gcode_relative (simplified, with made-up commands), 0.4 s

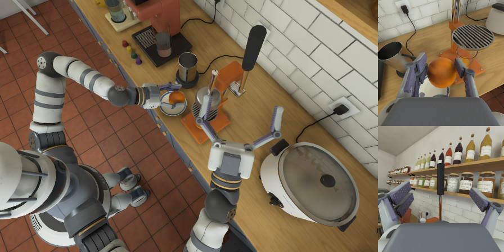R 548 -174 511, 61 60 51, 62 -77 16, 120. L 548 62 181, 84 -27 -48, -36 -92 -12, 63. Camera 366 -233 806, 21 25 -94, 80 -59 3

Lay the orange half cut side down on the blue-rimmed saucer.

T1 G91 G1 X0.0 Y0.1 Z0.0
T2 G91 G1 X5.6 Y39.1 Z-77.8 A-0.3 B-0.2 C-4.4 S59.0
